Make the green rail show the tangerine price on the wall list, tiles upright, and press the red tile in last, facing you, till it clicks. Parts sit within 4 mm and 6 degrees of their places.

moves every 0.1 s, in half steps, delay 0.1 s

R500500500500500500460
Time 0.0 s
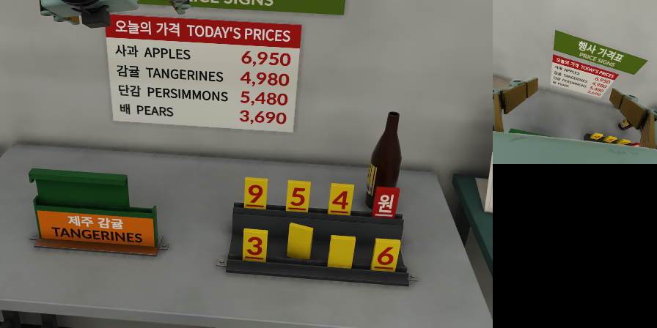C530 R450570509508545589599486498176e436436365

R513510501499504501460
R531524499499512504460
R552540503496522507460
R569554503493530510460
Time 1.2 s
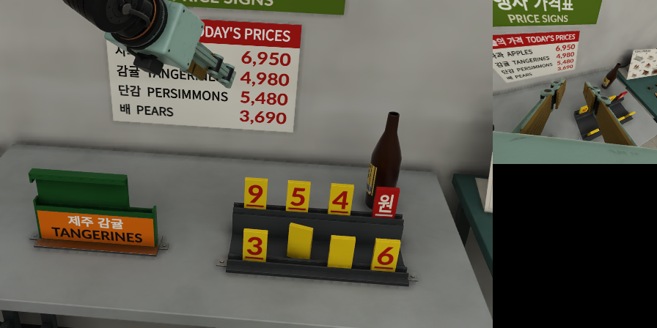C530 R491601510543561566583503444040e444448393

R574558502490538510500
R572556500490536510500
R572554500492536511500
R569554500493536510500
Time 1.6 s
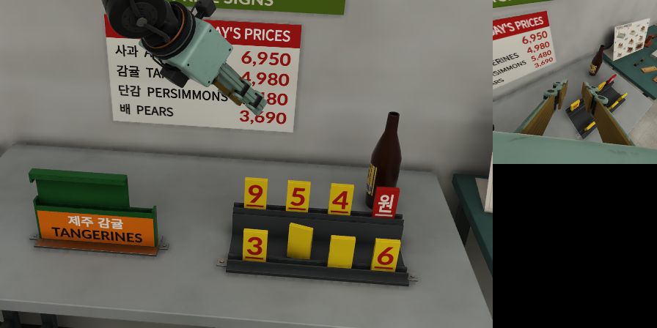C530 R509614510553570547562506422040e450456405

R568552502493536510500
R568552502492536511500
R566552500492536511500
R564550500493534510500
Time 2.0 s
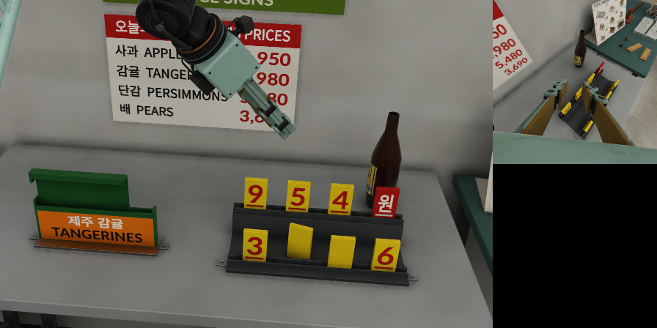C530 R521625511556577531542506409040e457465416

R564548500493534510500
R564548500493534510500
R559546502493534510500
R555542500493532510500
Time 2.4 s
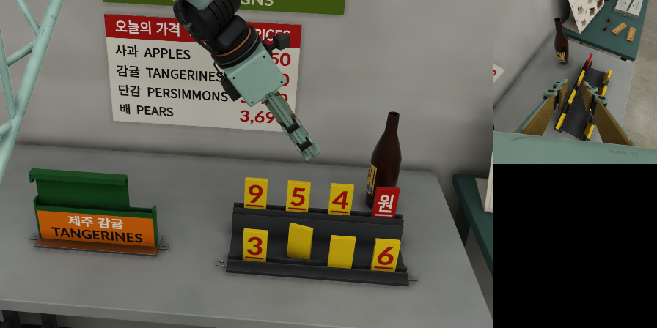C530 R537636511554584509514502401040e466476427

R544534501494526509500
R531524499496518504500
R516512498499510501500
R506504500
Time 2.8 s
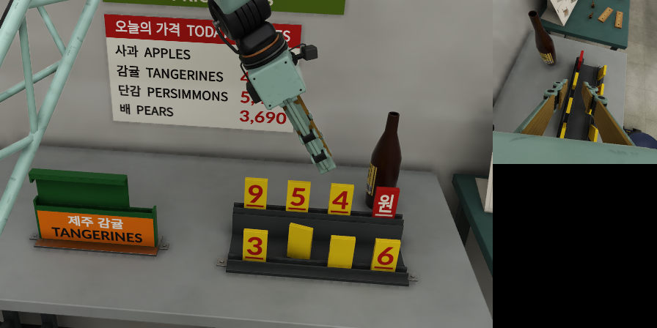C530 R542641511551586500502499400040e472484432

R503500500
hold
hold
R510510501501502499500
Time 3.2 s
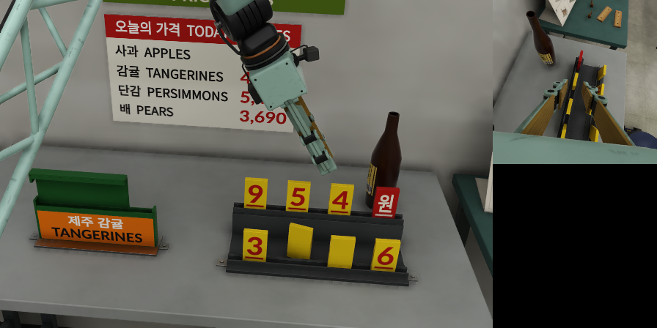C530 R542641511551586501502500400040e472484432

R527526501501508499500
R540542499500512500500
R542546499500512500500
R538546501501508499500
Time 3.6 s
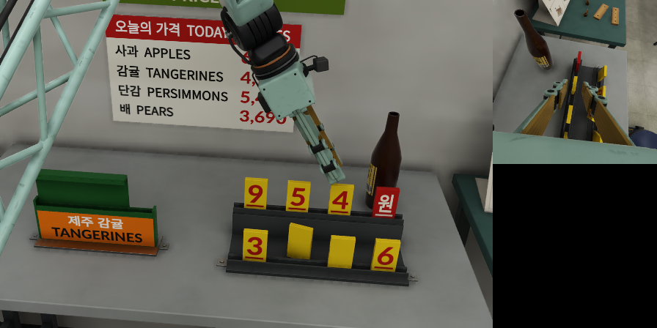C530 R551650511551586496493500400040e477491437

R531546499
R527542498
R521536498
R514526500
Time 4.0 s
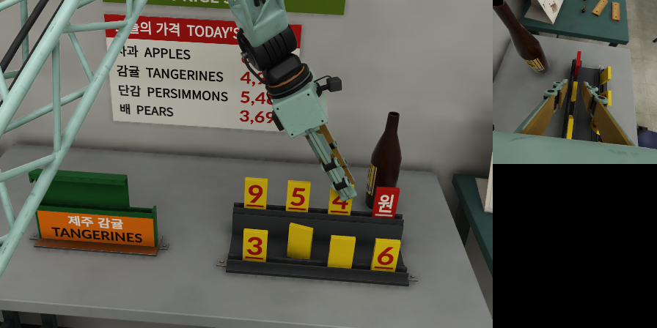C530 R556658510551586496492500400040e482498440

hold
hold
hold
hold
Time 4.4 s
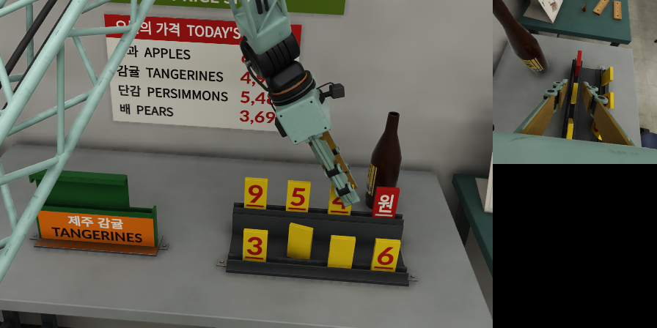C530 R556659510552586496493500400040e483498441

R500500500500500500460
hold
hold
hold
hold
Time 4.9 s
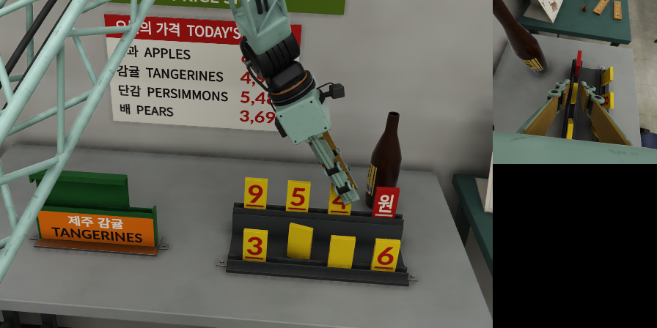C530 R556659510552586496493500400014e483498441

hold
hold
hold
R500494500
R500474500
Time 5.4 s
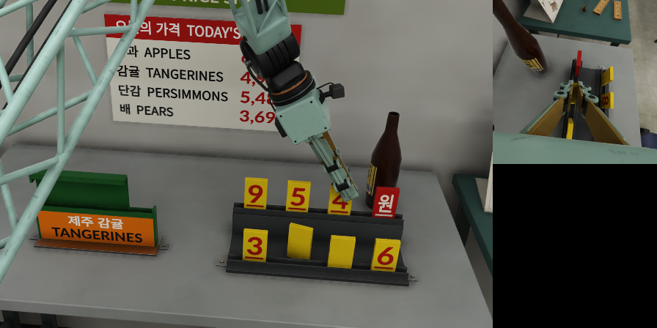C530 R557659510552586496493500400009e483498440

R499450499
R499424499
R493412499
R477416495
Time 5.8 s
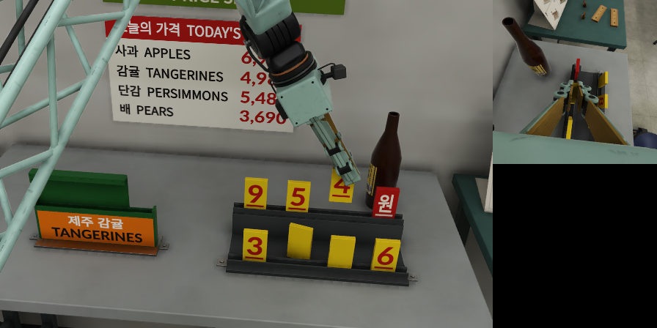C530 R556644510552586497493501400009e480489434

R456434491
R429466484
R409492482
R402514481
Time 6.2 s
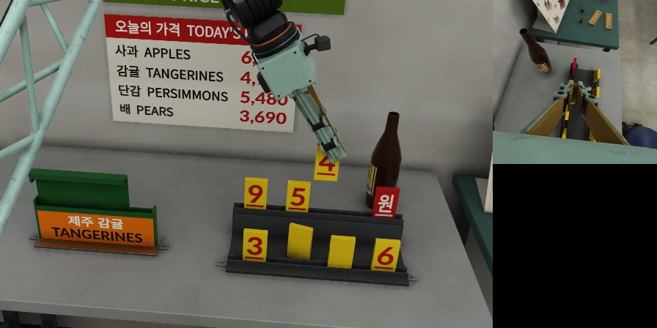C530 R542635507552585498493502400009e470480429

R399522478
R399526478
R399526478
R398524479
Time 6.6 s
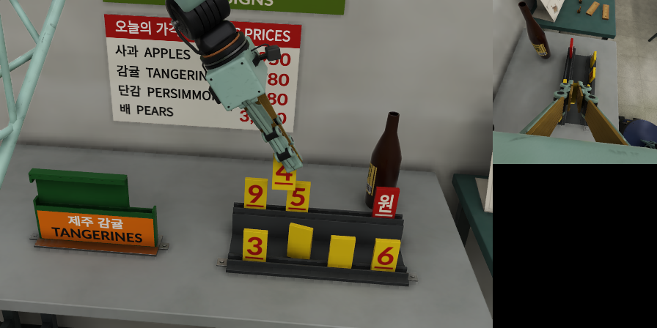C530 R517640502553585498493501400009e458477430

R398524479
R398524479
R399524481
R401520485500500503500
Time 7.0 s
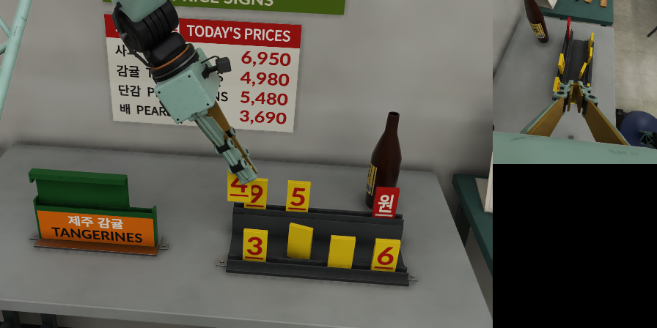C530 R498644498553585497493501400009e445477432

R402514489
R404510496
R408508500
R424506504
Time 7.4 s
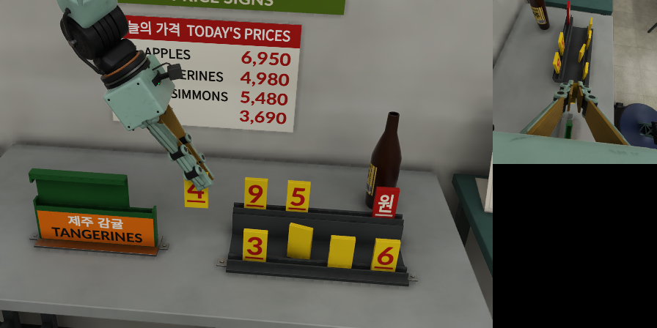C530 R477646497553585498494502400009e432476432

R445504505
R472502503
R490502502
hold
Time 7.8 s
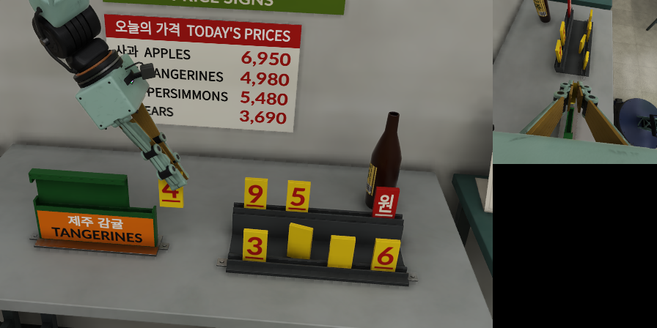C530 R469647498552585497493501400009e428477433

R500500500
hold
hold
R483504503
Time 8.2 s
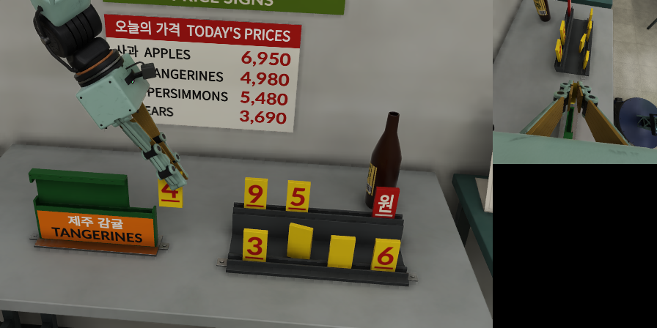C530 R469647498552586498493501400009e428477433

R466506503
R455504504
R452502504
R455500504499500501500
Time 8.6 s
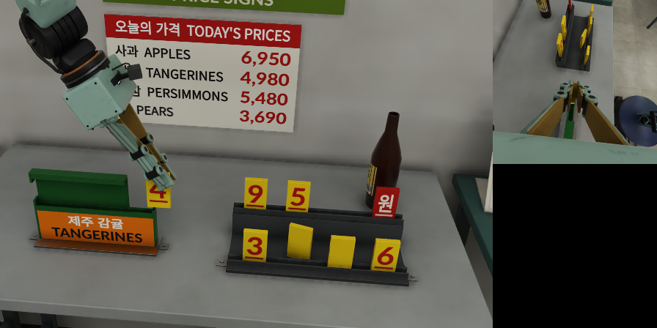C530 R461647498552585498493501400009e422478433

R460500504
R470500502
R482502502
R492508500
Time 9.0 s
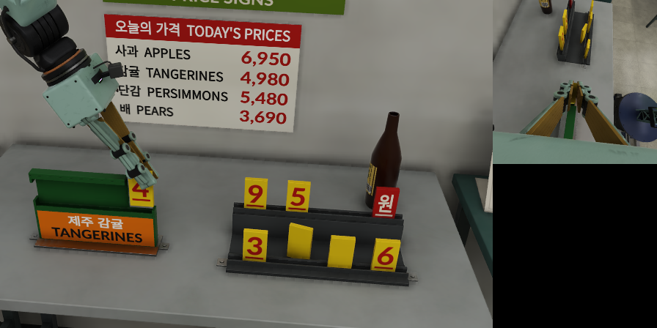C530 R454647499552585497493501400009e418479434

R497514500
R500520500
R500524500
R500526500
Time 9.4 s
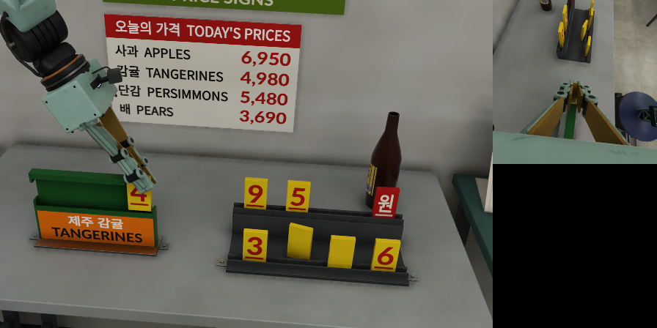C530 R454652499552586497493500400009e418481436

R500520500
R500512500
hold
hold
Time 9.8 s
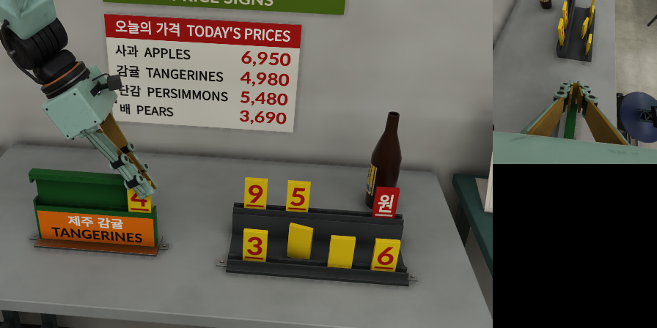C530 R454653499552585497493501400009e417482437

R500510500500500500531
hold
hold
hold
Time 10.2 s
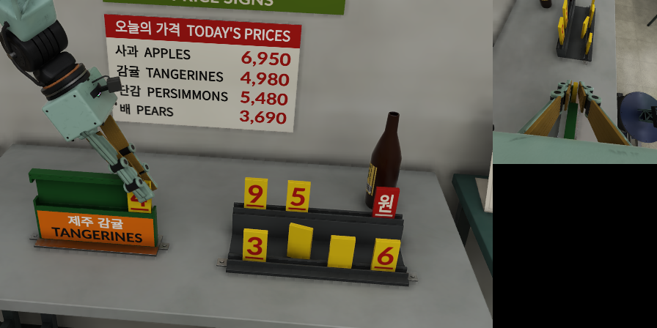C530 R454655499552585497493500400039e417483438

hold
hold
R510492498
R525480497
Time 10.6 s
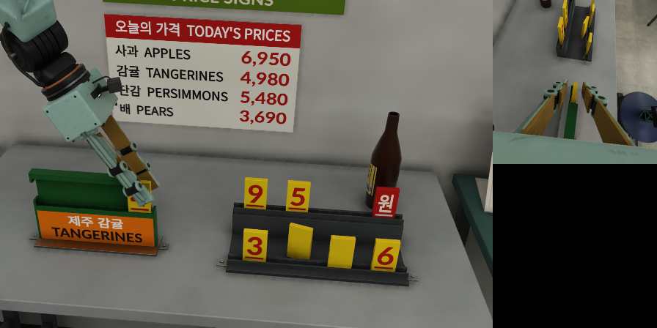C530 R454654499552585497493501400040e418483437

R547470501
R567464509
R581470523500500503500
R584484537
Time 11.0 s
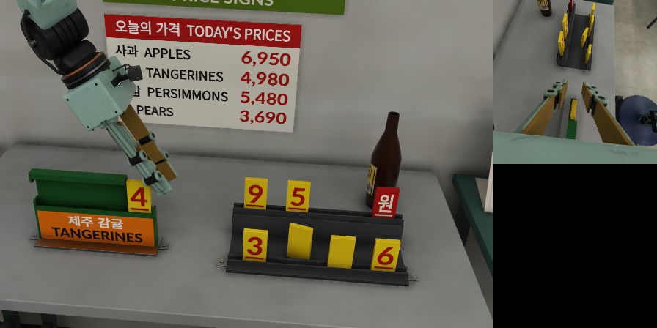C530 R468647501551586497493500400040e427479434

R584494545499502501500
R587496545
R587492539
R581488534
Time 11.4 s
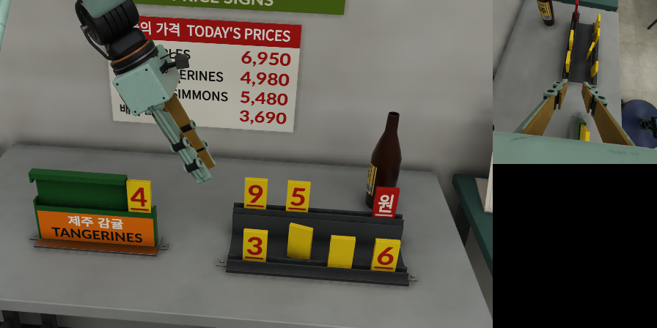C530 R486646510549587495492499400040e440482438

R566488527
R548492519
R526496511503498497500
R510498504
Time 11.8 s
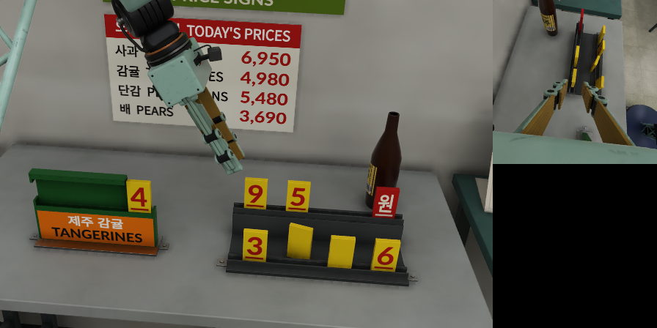C530 R497644514549587495492499400040e446484438

hold
hold
R514512500
R528526499
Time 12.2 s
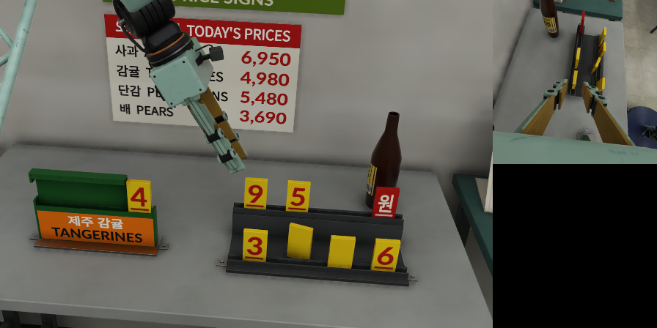C530 R499645514550586496493500400040e447484439

R538536498
R540536496
R537536496
R532536498
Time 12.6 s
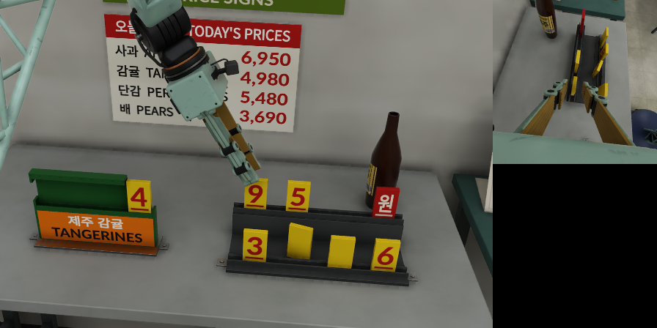C530 R507653514550587496493499400040e452489442

R524530498501498499500
R517524500
R508514500
hold
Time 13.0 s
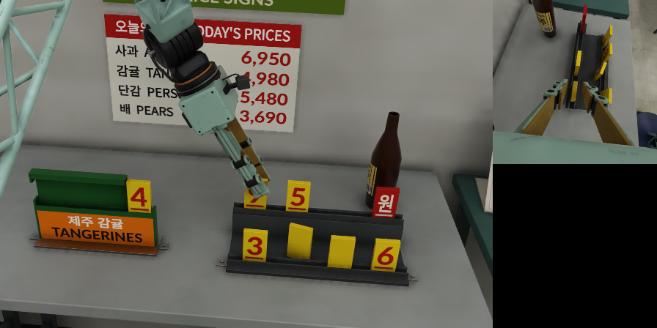C530 R511658514550586496493500400040e455492444

R501498499
hold
hold
hold
R500500500500500500460
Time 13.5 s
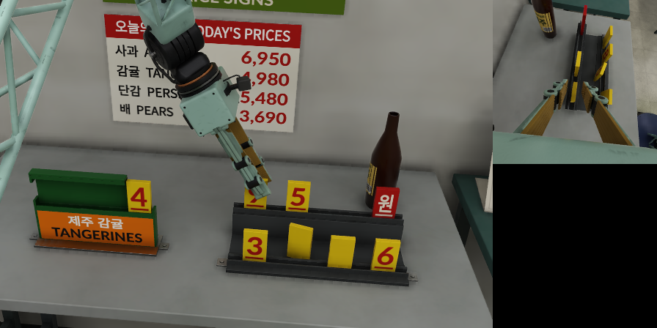C530 R511658513550586497493500400040e455492444

hold
hold
hold
hold
hold
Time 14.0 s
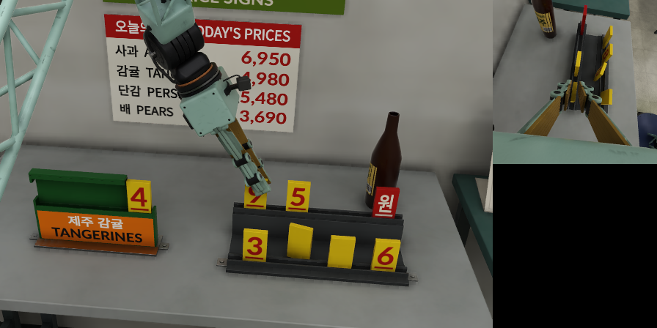C530 R511658513550586497493500400009e455492444

hold
hold
R500488500
R500466500
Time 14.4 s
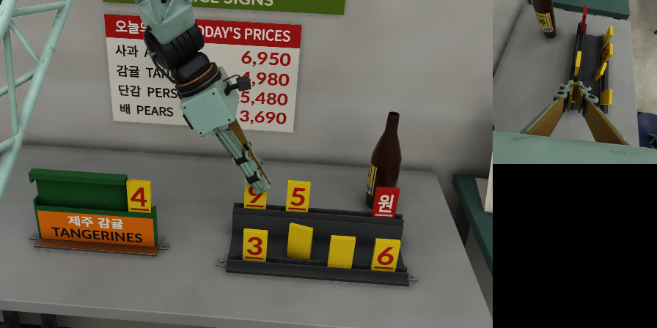C530 R511657514550586497494500400009e455492444

R494448497
R487444490
R468456478
R446480461
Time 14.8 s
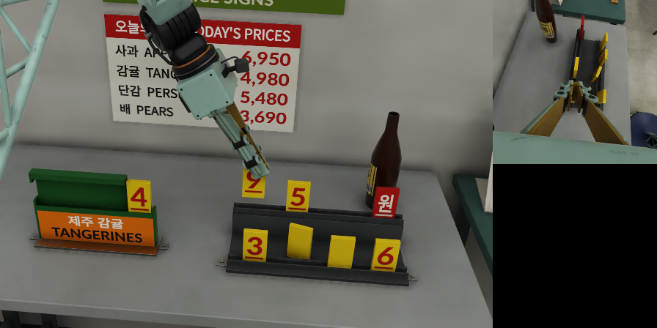C530 R508646511550587498494501400009e452483437

R427496452497502500500
R417502448
R411502453
R409504465
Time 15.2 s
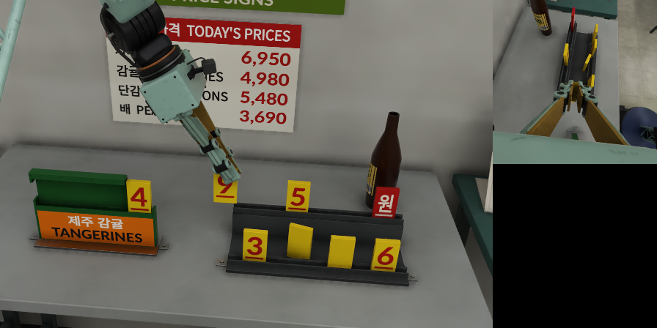C530 R491646501551586498494501400009e442478433

R406502479496504501500
R409502490
R424502499
R445502502
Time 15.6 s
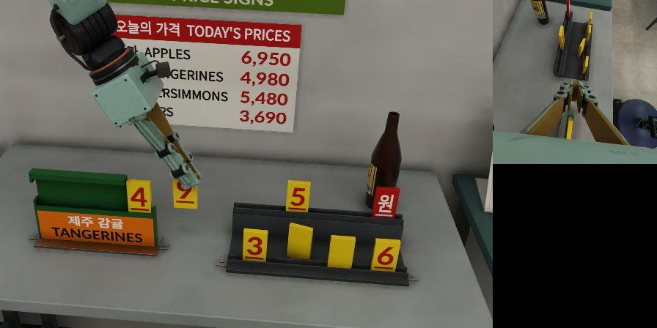C530 R472646497551586496492500400009e430477433

R468500505500500503500
R486500503
hold
hold
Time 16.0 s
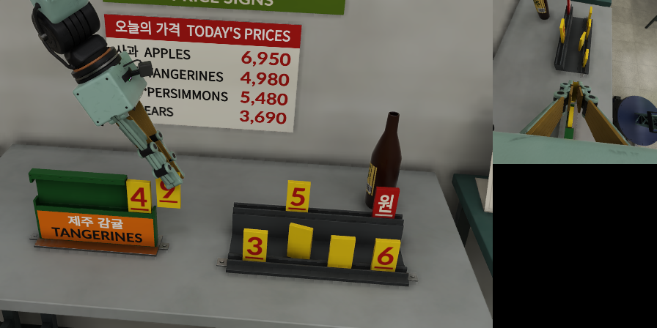C530 R468646498550586496492500400009e427477433

R486502503
R468502505
R456500505
R455500504
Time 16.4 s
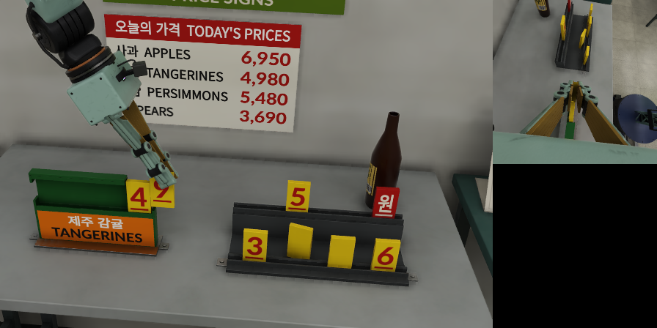C530 R462646499551586496492500400009e424477433

R458500501
R462502502
R473500502
R484502502
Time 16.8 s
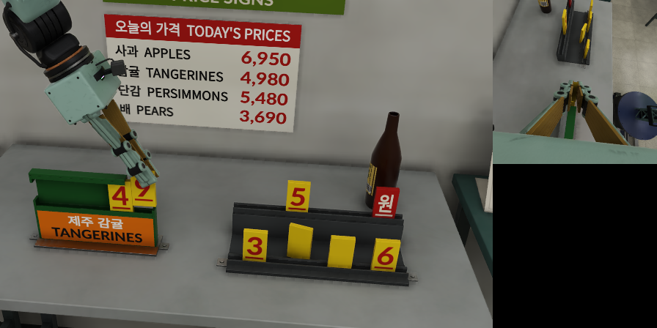C530 R454646499551586496492500400009e419478433

R492506500
R496514501
R500520500
R500524500
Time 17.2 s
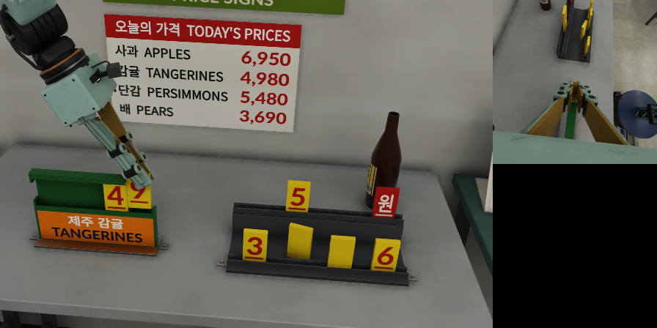C530 R453650499550586496492500400009e418480435

R500522500
R500516500
R500506500
hold
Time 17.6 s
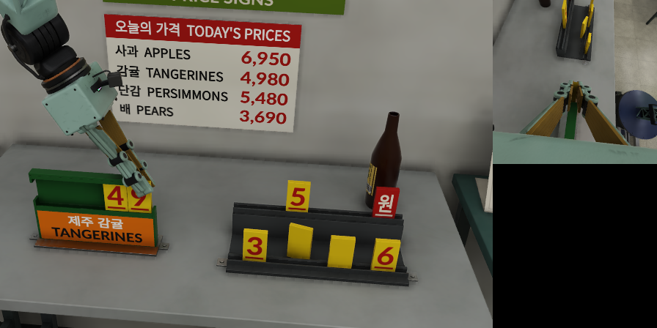C530 R453652499550586496492500400009e418482436

hold
R500504500500500500531
hold
hold
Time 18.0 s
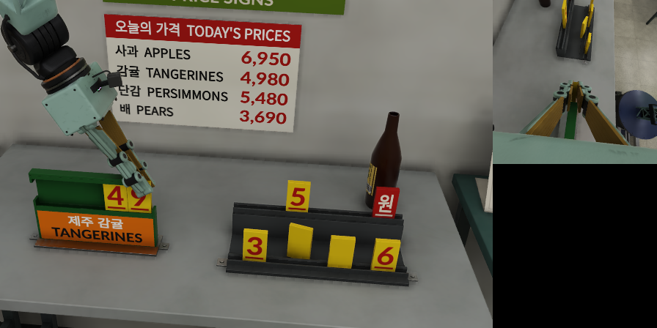C530 R453653499550586496492500400029e418482437

hold
R500498500
hold
R510492498
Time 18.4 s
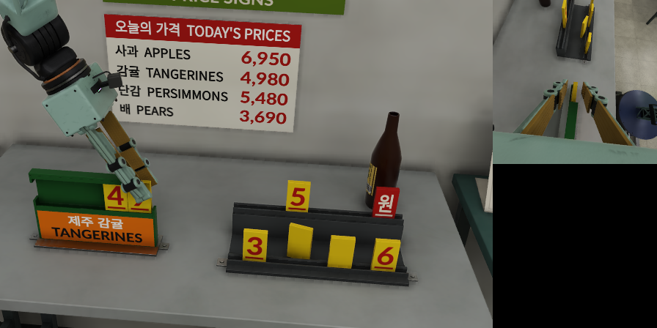C530 R453653499550586496492500400040e418482437

R527480498
R552470495
R576468490
R595482486
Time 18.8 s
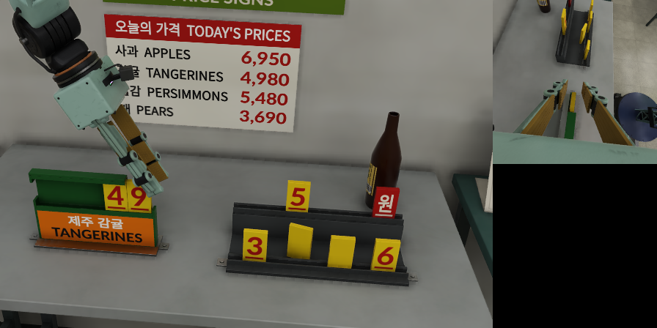C530 R463647498550586496492500400040e425478433

R602500481500500500500
R600514480
R600516477500500500500
R601516478
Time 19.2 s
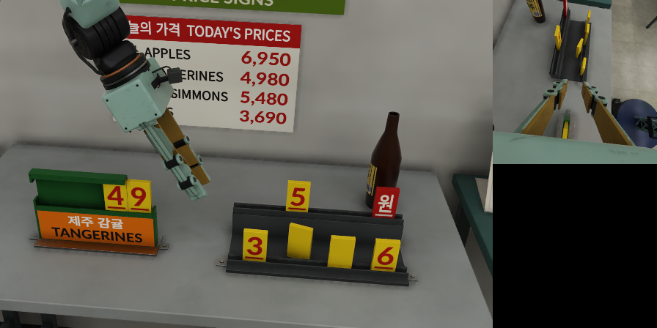C530 R485649494549587496492499400040e439477432

R603516480501500499500
R600516480
R600514480
R601514478
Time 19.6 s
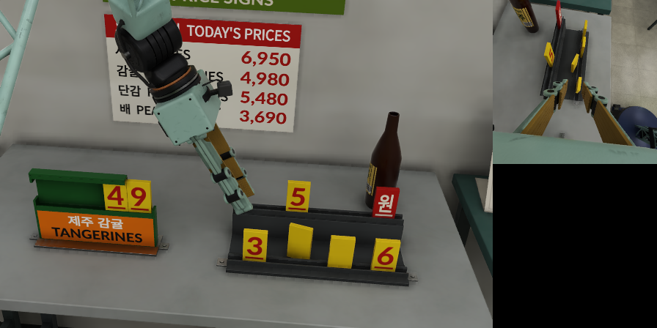C530 R507652489548587496492500400040e454478432

R602514481
R599514481
R594514483
R579510484
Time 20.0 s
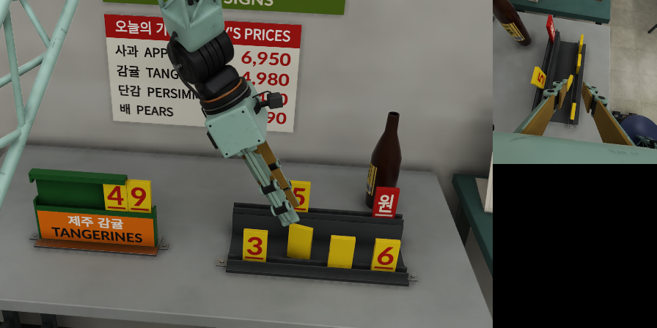C530 R531656484548587496492499400040e469480430

R556506490
R531502497
hold
R501500501
